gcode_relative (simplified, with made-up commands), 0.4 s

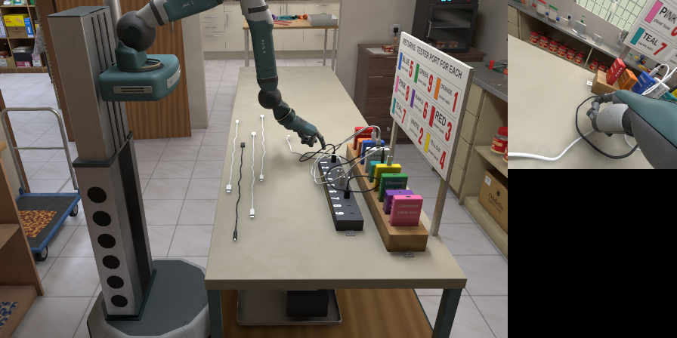R 582 64 33, 6 24 -97, 97 -25 0, 0, tips 33 78 95, 29 110 121, 5 40 64. Base. Camera 438 -1291 639, -3 89 -45, 100 2 -1

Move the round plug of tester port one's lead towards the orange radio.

G91 G1 X3.2 Y-2.5 Z-19.9 A-0.2 B0.0 C0.0 S0.0
